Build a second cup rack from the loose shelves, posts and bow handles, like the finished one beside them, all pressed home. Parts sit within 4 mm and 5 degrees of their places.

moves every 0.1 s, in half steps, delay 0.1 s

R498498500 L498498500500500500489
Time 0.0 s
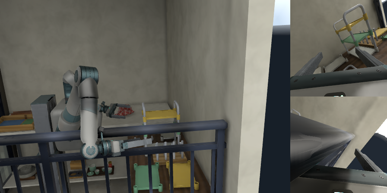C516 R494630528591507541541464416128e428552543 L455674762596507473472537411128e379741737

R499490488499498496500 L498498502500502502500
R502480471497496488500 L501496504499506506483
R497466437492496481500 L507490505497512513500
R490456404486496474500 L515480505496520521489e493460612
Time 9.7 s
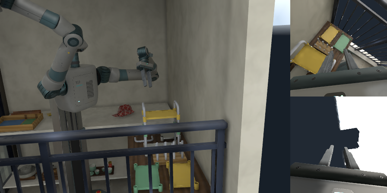C516 R341465478486506401470405499040e403506591 L501601682510585449430469436040e509598779

hold
hold
hold
hold
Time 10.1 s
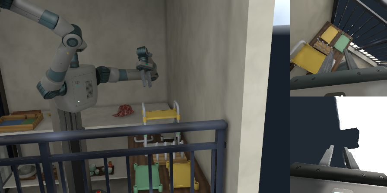C516 R340465478486506401470405499040e403506591 L500601682510585449430470436040e509598780

hold
hold
hold
R500496492498506500500 L497500495502498502500
R508490482492512502500 L500502490503494503500
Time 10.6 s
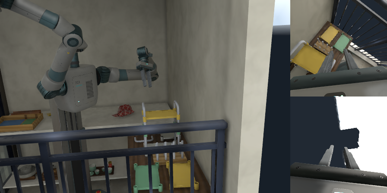C516 R340465478486506401470405499040e404506591 L500601682510585449430470436040e509598780

R530482467485522505500 L504508479505488505500e517492464
R552480456477528509500 L507514468510482508500e522480460
R576484453470532513500 L507522458514478509500e526466451
R591492458463532516500 L506528454517474511500e529466443
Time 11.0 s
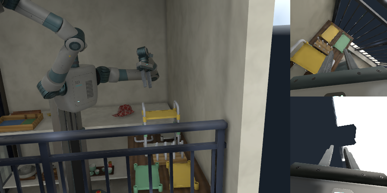C516 R344463474477500403472404507040e408512587 L501602680510587451434470432040e511597776

R602506472459528519500 L504534452519472510500e529464434
R608520487458524521500 L503540454520468508500e529466433
R608534506458522523500 L503546456520466506500e526468429
R605548521456520524500 L506552460521464504500e523470428
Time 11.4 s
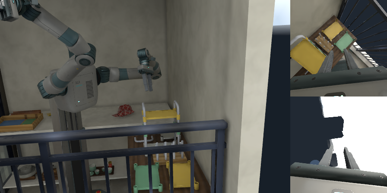C516 R362464468462475411486406532040e425538581 L502609671512592463448474418040e516589764

R600562536456518526500 L509556463521464502500e522468430
R594572549456518526500 L515560466522462499500e518468431
R582580566458516525500 L520564469522462495500e514464434
R571582581459516527500 L525568474521460493500e512460440
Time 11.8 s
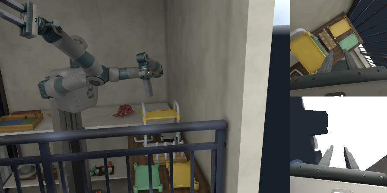C516 R378473473459451423502415553040e436567580 L504618665517596477466484407040e519584753

R558584598459516529500 L533572481521460491500e508456443
R548582608459516529500 L540572487520460490500e507462447
R542576620459516529500 L549574491517462486500e505480448
R540570629460514531500e482672530 L557576498517464484500e506502450
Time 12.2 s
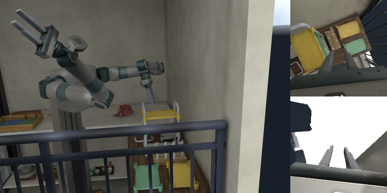C516 R388485485462432437517428567040e437592580 L509628662523597491484495401040e520579747

R541564636458512534500e467668528 L566578500515464483500e503504454
R544556640459510535500e451662521 L573578505514466481500e505506456
R545554644460508535500 L575582506512470479500e504518460
R547554643463506537500e427648512 L578582510512472479500e503530465
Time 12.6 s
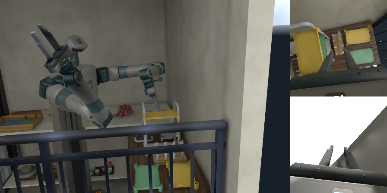C516 R396496505472415455533448579040e432620583 L519640662531595505503504400040e521579740

R549554643463504537500e411644503 L580584511510474479500
R551558641463500539500e396640492 L581586513510476479500
R553560634466498540500e383626486 L578588512508480482500
R552566628468496542500 L574590511506484482500
